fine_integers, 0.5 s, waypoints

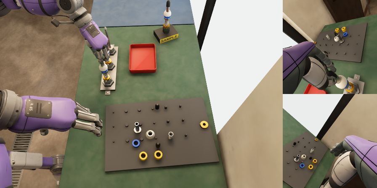R 418 -46 381, 0 0 -100, 100 0 0, 96, tips 15 -12 123, 21 106 124, 4 106 125, -13 107 122. L 468 317 189, 0 0 -100, -60 80 0, 9, tips 15 -34 124, 24 -58 126, 5 -60 125, -10 -43 56. Base. Camera 560 -245 806, 6 51 -86, 98 -17 -4
41776,-4616,38120,22211,22215,37,9600,1494,-1205,12306,2111,10565,12424,395,10632,12532,-1254,10668,12163,46815,31712,18874,9960,-29778,1,943,1526,-3445,12417,2446,-5812,12562,543,-5965,12501,-1033,-4274,5561,0,0,0

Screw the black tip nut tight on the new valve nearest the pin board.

41778,-4611,38171,22220,22212,3,9600,1492,-1200,12307,2113,10562,12425,393,10631,12533,-1256,10666,12164,46820,31704,18869,19419,-24660,-32,1784,1542,-2902,12449,2487,-6393,12575,544,-6487,12533,-1029,-4198,5691,1,0,2
